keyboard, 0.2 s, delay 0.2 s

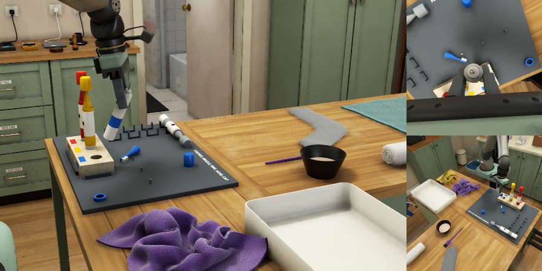R -188 343 1188, 15 99 1, 0 1 -100, 26. Base. Camera 524, 0 34 94, 100 0 0

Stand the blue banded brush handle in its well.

> a19 f2 s5 i1 q6 l5 x26
